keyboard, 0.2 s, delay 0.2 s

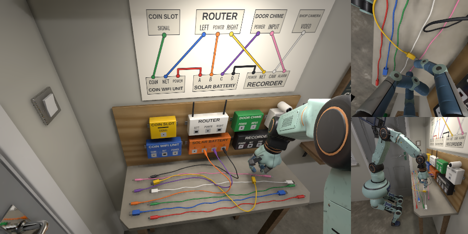R 365 585 439, 0 100 5, 9 -5 99, 29, tips 0 29 102, 17 10 147, -17 10 147. Base. Head -8 34. Camera 1428, 0 56 83, 100 0 0

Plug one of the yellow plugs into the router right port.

> a10 f11 w3 q6
